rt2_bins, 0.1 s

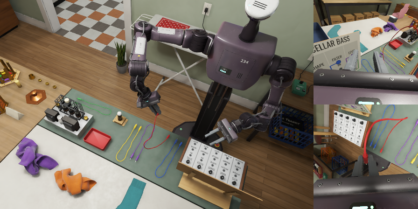R 433 -272 346, -3 57 -82, 36 -76 -54, 11. L 461 25 348, 69 -63 -35, -65 -75 8, 36. Base. Camera 1038 -59 1277, -56 -21 -80, -43 90 7

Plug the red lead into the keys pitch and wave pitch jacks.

0 132 126 151 135 110 136 254 122 113 118 133 130 124 173 128 128 128
